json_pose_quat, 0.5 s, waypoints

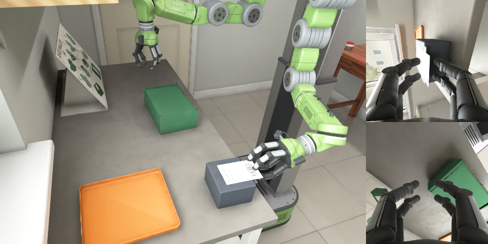R 597 -161 1033, 1 0 -100, -74 68 0, 30, tips 18 -23 146, 18 23 147, -18 23 147, -18 -23 147. L 410 435 938, 94 -6 -34, -34 2 -94, 26, tips 19 21 147, 18 -21 146, -18 -21 146, -18 21 146. Base. Camera 814 882 1506, -28 -75 -59, -94 33 3
{"right": {"position": [0.597, -0.161, 1.033], "rotation": [0.003, -0.402, 0.916, 0.000], "gripper": 0.030, "thumb": [0.018, -0.023, 0.146], "index": [0.018, 0.023, 0.147], "middle": [-0.018, 0.023, 0.147], "ring": [-0.018, -0.023, 0.147]}, "left": {"position": [0.410, 0.435, 0.938], "rotation": [0.393, -0.558, 0.598, -0.421], "gripper": 0.026, "thumb": [0.019, 0.021, 0.147], "index": [0.018, -0.021, 0.146], "middle": [-0.018, -0.021, 0.146], "ring": [-0.018, 0.021, 0.146]}, "base": [0.000, 0.000, 0.000]}

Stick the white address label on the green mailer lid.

{"right": {"ring": [-0.018, -0.024, 0.147]}, "left": {"gripper": 0.009, "thumb": [0.019, 0.012, 0.146], "index": [0.018, -0.014, 0.146], "middle": [-0.018, -0.013, 0.146], "ring": [-0.018, 0.014, 0.146]}}
